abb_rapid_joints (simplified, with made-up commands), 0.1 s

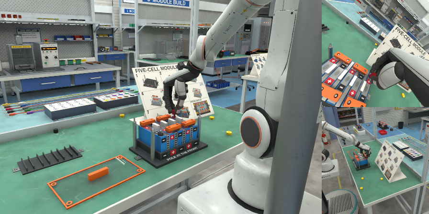R joints 19 -9 131 26 30 -57, 527 -82 132, 1 0 -100, 100 7 1, 7, tips 21 49 176, 34 77 177, 8 77 177, -14 60 79, -31 60 72. Torso joints 496. Base. Camera -211 521 438, 77 -56 -30, -58 -81 1
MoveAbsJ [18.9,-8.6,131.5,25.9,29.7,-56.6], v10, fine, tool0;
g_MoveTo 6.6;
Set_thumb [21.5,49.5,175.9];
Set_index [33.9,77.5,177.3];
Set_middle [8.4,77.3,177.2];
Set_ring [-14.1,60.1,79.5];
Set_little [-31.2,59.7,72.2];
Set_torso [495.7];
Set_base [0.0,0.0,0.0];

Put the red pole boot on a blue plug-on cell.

MoveAbsJ [19.0,-8.2,131.8,27.0,29.2,-57.5], v50, fine, tool0;
g_MoveTo 0.0;
Set_thumb [23.6,73.1,167.8];
Set_index [30.9,65.9,172.8];
Set_middle [8.1,66.8,172.1];
Set_ring [-14.4,59.6,79.8];
Set_little [-30.7,59.7,72.3];
